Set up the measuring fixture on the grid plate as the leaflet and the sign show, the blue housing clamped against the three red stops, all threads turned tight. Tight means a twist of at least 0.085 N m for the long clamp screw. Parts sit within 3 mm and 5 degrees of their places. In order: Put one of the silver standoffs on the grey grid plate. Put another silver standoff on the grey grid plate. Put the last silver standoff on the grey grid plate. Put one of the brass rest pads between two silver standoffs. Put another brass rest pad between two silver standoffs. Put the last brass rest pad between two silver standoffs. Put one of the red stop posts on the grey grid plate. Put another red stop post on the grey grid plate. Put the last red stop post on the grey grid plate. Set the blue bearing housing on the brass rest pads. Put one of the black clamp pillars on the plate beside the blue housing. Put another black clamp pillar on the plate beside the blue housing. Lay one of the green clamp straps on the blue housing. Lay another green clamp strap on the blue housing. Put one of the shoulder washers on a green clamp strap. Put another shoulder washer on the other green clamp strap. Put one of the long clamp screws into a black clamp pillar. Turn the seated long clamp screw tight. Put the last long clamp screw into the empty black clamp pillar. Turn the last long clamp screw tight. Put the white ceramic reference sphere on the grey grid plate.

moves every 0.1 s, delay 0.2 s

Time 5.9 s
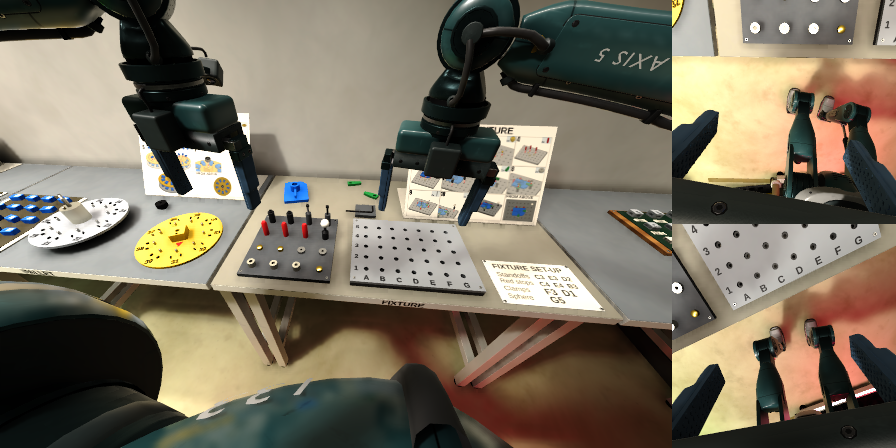C541 R533555321500600499595500470110e595511279 L457545320500600500595500470110e390499286 E518541

hold
E490502
E468505
E442510
E430512
E440510
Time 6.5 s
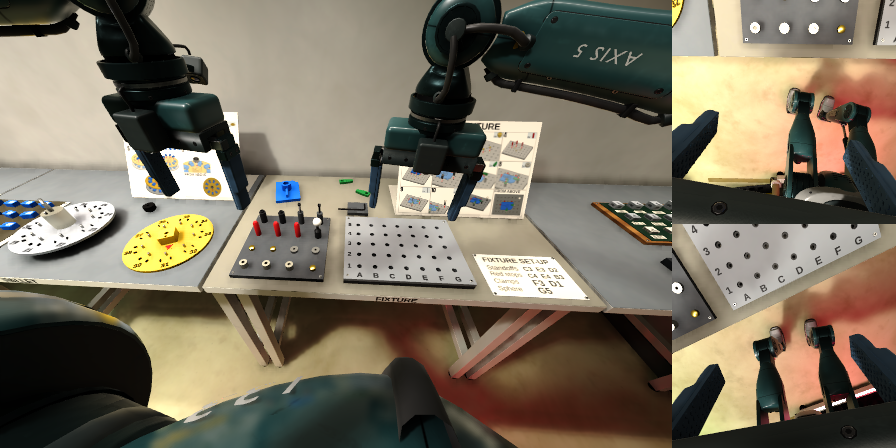C541 R527555323500600499597500476110e591511285 L451545317500600500597500477110e386499278 E514542

hold
hold
hold
hold
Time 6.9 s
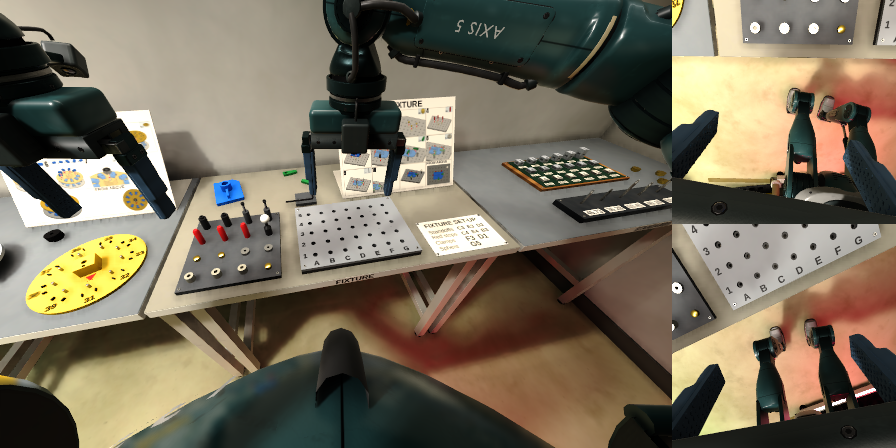C544 R504554327500600499600500500110e576510305 L432544303500600500600500500110e378498251 E501544

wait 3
B500499501
B502495503
B504490506
B506484510
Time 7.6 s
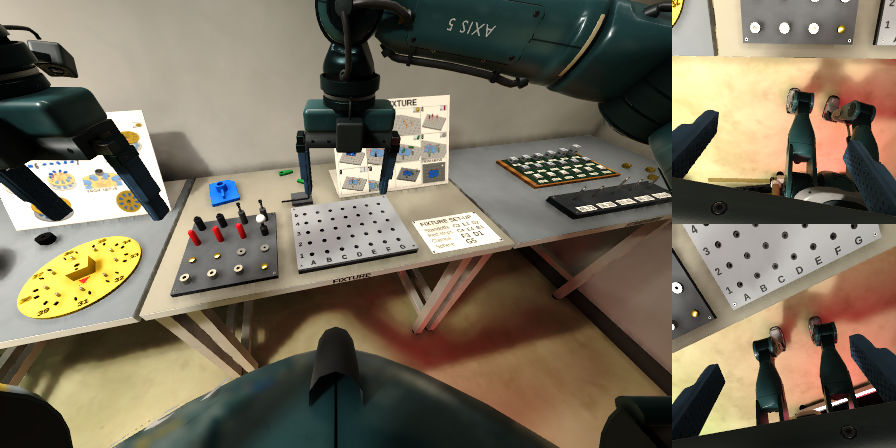C544 R504554327500600499600500501110e575510306 L431544303500600500600500501110e378498250 E500544

B508479513
B510474515
B512470518
B513467520
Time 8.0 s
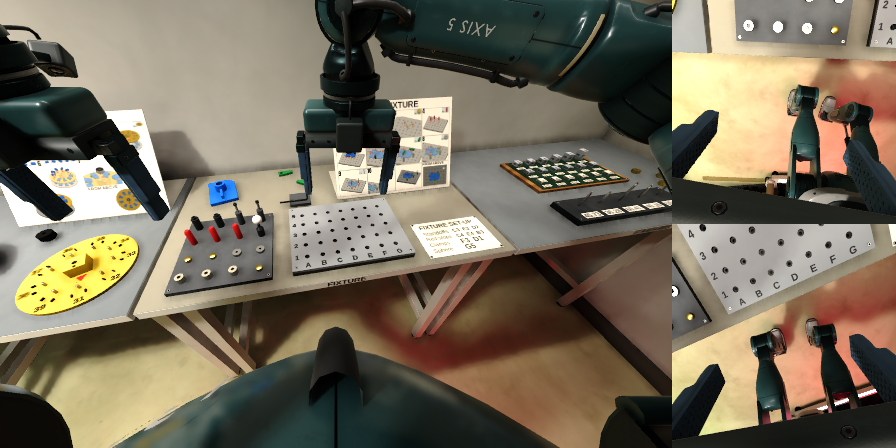C544 R503554327500600499600500501110e574510305 L431544303500600500600500501110e377498250 E500544

B513465521
B514464522
B515463523
B515463523
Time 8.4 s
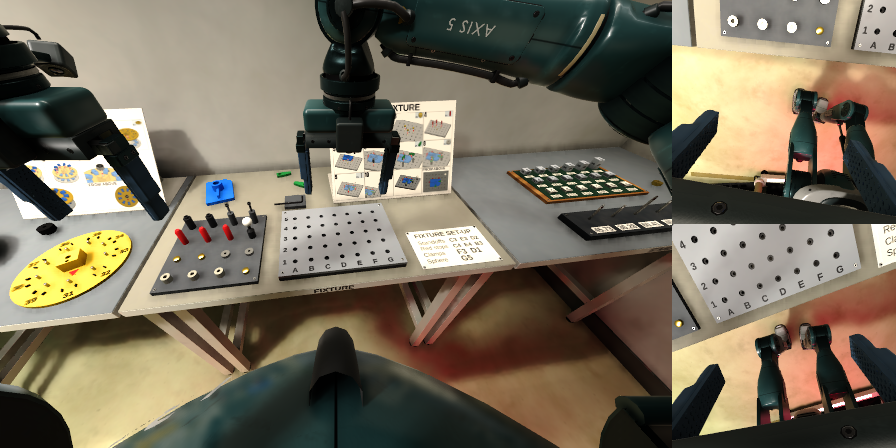C544 R503554327500600499600500501110e574510305 L431544302500600500600500501110e376498250 E500544

B514464522
B513466521
B512469519
B511472517
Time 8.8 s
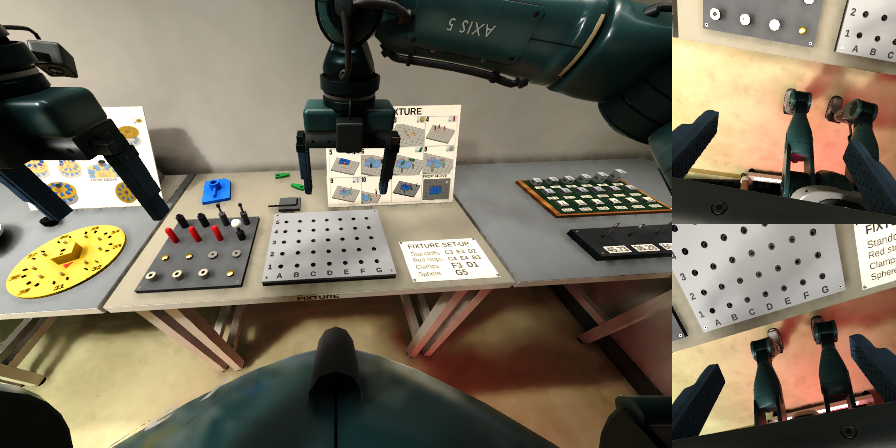C544 R503554327500600499600500501110e574510305 L431544302500600500600500501110e376498250 E500544

B509476514
B507481512
B505486509
B503492505
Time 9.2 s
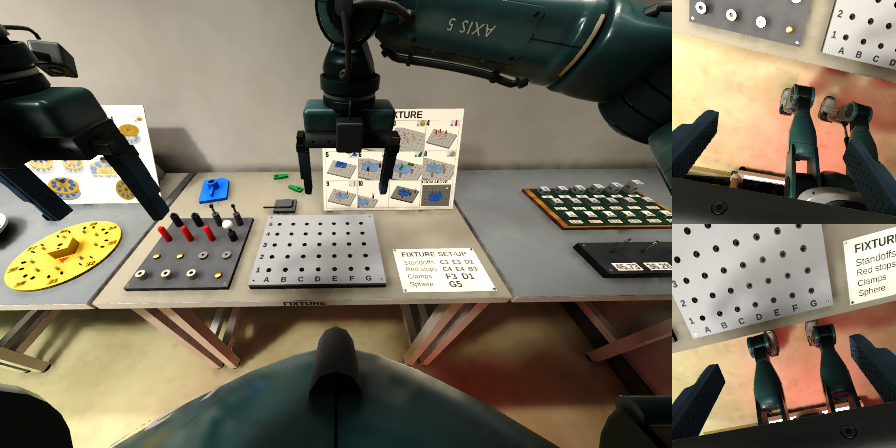C544 R503554327500600499600500501110e574510305 L431544302500600500600500501110e377498250 E500544

B503497502
B511500500
B525500500
B541500499
